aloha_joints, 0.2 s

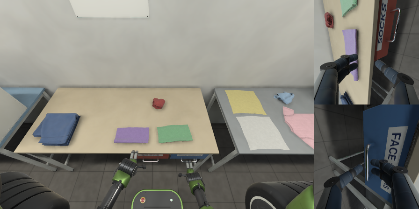R joints -1 -19 68 -10 -40 8, 358 -241 689, 77 -8 -64, 64 8 76, 18, tips 0 -18 144, 12 17 145, -12 18 145. L joints -22 -27 106 -4 -74 21, 372 150 846, 72 -1 -69, -69 6 -72, 40, tips 0 29 146, 12 -28 147, -12 -28 146. Torso joints 762. Base. Head 0 52. Camera 106 0 1762, 62 0 -78, 0 -100 0
[-0.388, -0.471, 1.853, -0.074, -1.292, 0.358, 0.32, 0.000, 0.029, 0.146, 0.012, -0.028, 0.147, -0.012, -0.028, 0.146, -0.019, -0.325, 1.188, -0.178, -0.697, 0.144, 0.14, 0.000, -0.018, 0.144, 0.012, 0.017, 0.145, -0.012, 0.018, 0.145, 0.762, 0.000, 0.000, 0.000, 0.001, 0.900]

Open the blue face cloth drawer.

[-0.388, -0.471, 1.853, -0.074, -1.292, 0.358, 0.32, 0.000, 0.030, 0.146, 0.012, -0.028, 0.146, -0.012, -0.028, 0.146, -0.023, -0.273, 1.084, -0.214, -0.614, 0.177, 0.20, 0.000, -0.022, 0.145, 0.012, 0.021, 0.146, -0.012, 0.022, 0.146, 0.762, 0.000, 0.000, 0.000, 0.004, 0.901]
